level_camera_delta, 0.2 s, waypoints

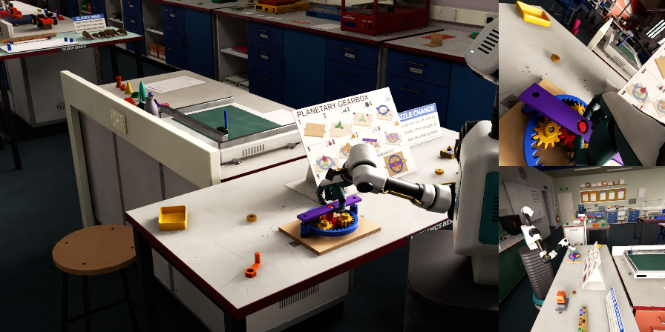R 219 816 1614, -1 100 1, -57 -1 82, 19, tips 17 23 107, 17 69 108, 7 45 62, -10 43 56, -22 41 51. Base. Camera 885, -1 38 92, 100 3 0

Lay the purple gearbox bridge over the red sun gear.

R500503500500500500485t500508497i501491497m500500500r500500500l501499501 B500500500
